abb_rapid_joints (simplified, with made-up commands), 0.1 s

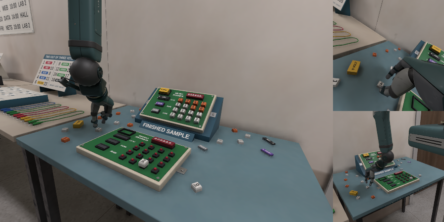R joints -32 73 116 -48 25, 427 264 40, -6 27 -96, 98 21 0, 15, tips 15 26 125, 15 68 126, 7 44 74. Torso joints 842. Base. Camera 63 -249 272, 82 50 -29, 53 -85 5
MoveAbsJ [-32.2,72.5,115.9,-48.2,25.5], v10, fine, tool0;
g_MoveTo 15.0;
Set_thumb [15.2,26.1,124.6];
Set_index [14.8,68.5,126.0];
Set_middle [6.7,43.6,73.8];
Set_torso [842.2];
Set_base [0.0,0.0,0.0];

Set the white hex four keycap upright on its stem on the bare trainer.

MoveAbsJ [-32.4,74.7,113.7,-48.3,25.3], v100, fine, tool0;
g_MoveTo 14.9;
Set_thumb [15.0,25.7,124.6];
Set_index [14.7,68.2,126.0];
Set_middle [6.7,43.6,73.9];
